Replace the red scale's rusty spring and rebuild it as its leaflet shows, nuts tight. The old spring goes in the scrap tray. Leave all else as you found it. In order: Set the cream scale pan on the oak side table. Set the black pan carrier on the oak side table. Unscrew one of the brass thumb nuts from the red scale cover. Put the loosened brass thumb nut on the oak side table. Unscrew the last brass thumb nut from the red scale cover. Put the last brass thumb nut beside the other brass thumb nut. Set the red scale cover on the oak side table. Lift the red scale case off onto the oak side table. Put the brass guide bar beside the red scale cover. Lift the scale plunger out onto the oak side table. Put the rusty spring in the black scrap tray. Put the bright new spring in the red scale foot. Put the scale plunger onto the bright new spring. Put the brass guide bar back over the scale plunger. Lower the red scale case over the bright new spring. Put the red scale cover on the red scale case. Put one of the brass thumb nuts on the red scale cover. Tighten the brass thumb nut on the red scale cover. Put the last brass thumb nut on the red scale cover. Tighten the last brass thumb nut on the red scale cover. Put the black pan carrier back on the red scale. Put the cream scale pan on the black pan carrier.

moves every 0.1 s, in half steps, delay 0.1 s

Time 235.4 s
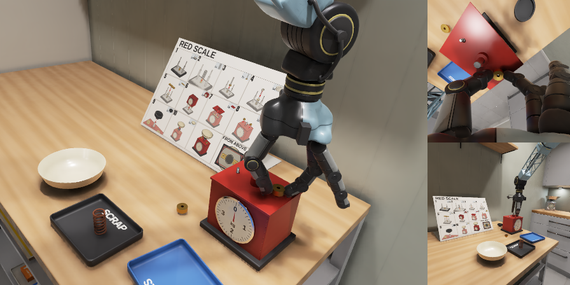C529 R539588379500600500600500497020t500476675i530608670m500520677r470608670e449457340

R500498500500486500500t500499500m500501500
R500500500500452500500
R500500500500418500500t500498500m500502500
R500500500500402500500
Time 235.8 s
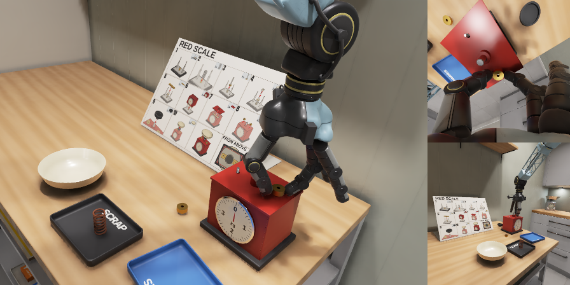C529 R539588379500600500598500519022t500475675i530608670m500521677r470608670e450456339

R498500500502400500500
R498500500502402500500
R500500500500402500500i500506496m500501500r500506496
R500500500500402500500t500503500i500517487m500497500r500517487
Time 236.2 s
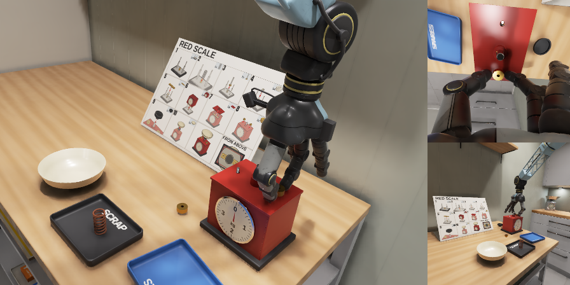C529 R539588379500600500562500579026t500473676i530608670m500522677r470608670e453456331

R498500500500402500500t500504500e522506458
R498498498502420500500
R500498500500456500500t500501499
Rt500506498i500498502m500489496r500498502
